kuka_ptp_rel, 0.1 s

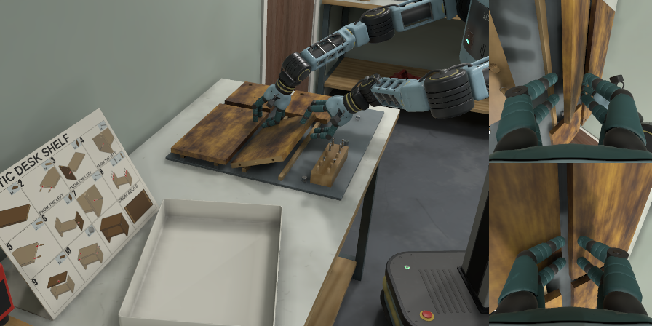R joints 71 8 -88 39 52 -61 67, 689 -161 47, 43 -20 -88, 80 -37 47, 16, tips 18 -15 130, 19 18 131, -19 18 131, -19 -15 130. L joints 79 29 -108 103 20 -49 -97, 559 6 111, 70 -32 -64, 58 -27 77, 36, tips 19 26 131, 19 -26 131, -19 -26 131, -19 26 131. Torso joints 732. Base. Camera 800 1471 869, -3 -86 -52, -100 3 1

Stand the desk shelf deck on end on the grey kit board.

R: GRIP(26.4)
R: SET_thumb({thumb_x 0.0, thumb_y -1.2, thumb_z 1.1})
R: SET_ring({ring_x 0.0, ring_y -1.3, ring_z 1.0})
L: PTP_REL {A1 -2.09, A2 -0.68, A3 0.47, A4 -2.41, A5 -4.10, A6 1.59, A7 1.88}
L: GRIP(35.6)
